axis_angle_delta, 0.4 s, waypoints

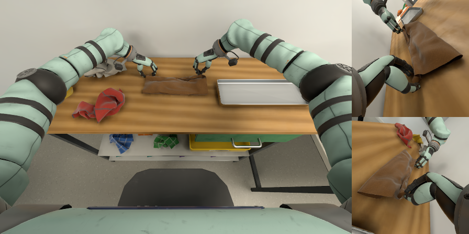R 597 -112 901, 0 2 -100, 16 99 2, 0, tips 13 36 102, 18 47 104, 4 44 103. L 621 131 862, 0 -3 -100, -19 98 -3, 30, tips 13 -18 104, 18 -60 105, 3 -60 105. Base. Head 0 55. Camera 127 0 1355, 47 0 -88, 0 -100 0

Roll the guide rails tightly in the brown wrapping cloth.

right position: 0.0 0.0 0.0; thumb: 0.1 0.6 -0.2; index: -0.1 -0.6 -0.2; middle: 0.0 0.0 0.0
left position: 0.0 0.0 -0.2; rotation: 0.90 -0.37 -0.23 0.1; gripper: 2.6; thumb: 0.0 -0.2 0.0; index: 0.0 0.3 0.0; middle: 0.0 0.1 0.0
base: 0.0 0.0 0.0
head: -0.2 0.0
